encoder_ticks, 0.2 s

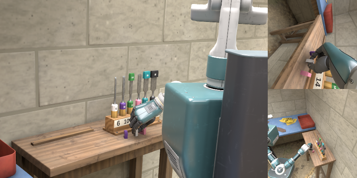R joints 57 26 -53 94 82 -66 -77, 569 64 26, 51 26 -82, -45 89 0, 1, tips 15 35 124, 16 58 125, 6 44 72, -10 41 63, -21 40 57. Torso joints 554. Base. Camera -673 382 502, 94 -23 -24, -22 -97 5
2693,2349,1449,3123,2983,1292,1170,1,15,35,124,16,58,125,6,44,72,-10,41,63,-21,40,57,554,0,0,2048

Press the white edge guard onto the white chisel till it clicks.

2727,2349,1459,3153,2960,1279,1255,0,16,41,123,17,52,123,6,44,69,-10,41,60,-21,40,55,554,0,0,2048
